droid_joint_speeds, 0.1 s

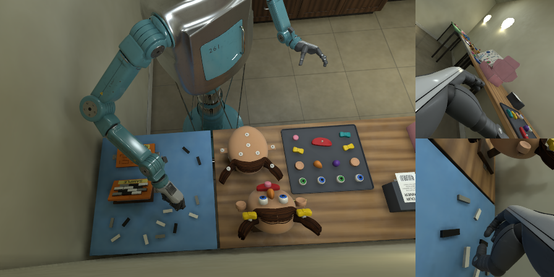R joints -14 60 -6 98 30 -35 0, 401 -512 52, 12 -42 -90, 95 32 -2, 9, tips 17 30 106, 18 64 108, 7 44 74. L joints -36 41 -7 83 38 47 93, 302 410 79, 77 -63 0, -63 -77 2, 96, tips 15 12 123, 21 -106 124, 4 -106 125. Torso joints 437. Base. Camera 648 -445 1114, -33 20 -92, 63 77 -6

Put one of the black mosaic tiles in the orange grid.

[0.78, 0.25, -0.85, -0.69, 1.09, 0.59, -1.00, 0.90, 0.000, 0.000, 0.000, 0.000, 0.000, 0.000, 0.000, 0.000, 0.000, -0.01, 0.00, 0.00, 0.00, 0.00, 0.01, 0.00, 0.00, 0.000, 0.000, 0.000, 0.000, 0.000, 0.000, 0.000, 0.000, 0.000, 0.000, 0.000, 0.000, 0.00]
